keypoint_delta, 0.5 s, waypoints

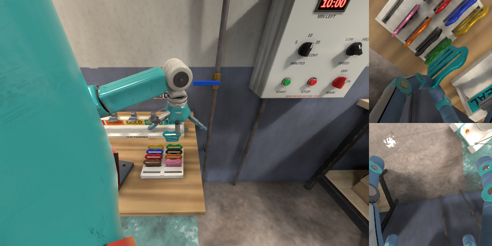R 503 -65 -1, 0 100 0, -58 0 82, 126, tips 0 -73 123, 72 0 123, 0 72 123, -72 0 123. L -24 317 400, -2 99 11, -100 -2 -1, 126, tips 0 101 103, 6 0 122, 0 -98 106, -6 0 122. Base. Head 55 35. Camera 455, 0 57 82, 100 0 0

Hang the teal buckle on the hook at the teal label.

R500500500t500500500m500500500 L494508592500502489500502489t500500500i483500489m500499499r518500488 B500500500
